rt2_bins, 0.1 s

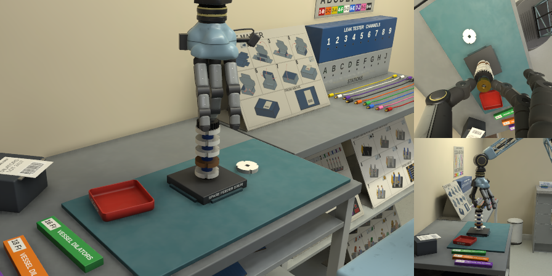R 637 36 200, 0 0 -100, -88 47 0, 30, tips 0 -27 176, 30 94 176, 0 27 178, -30 98 175. Camera -60 639 505, 70 -60 -38, -64 -76 2

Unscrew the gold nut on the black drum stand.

0 128 129 128 128 128 93 195 128 128 128 128 128 128 128 128 128 128 128 128
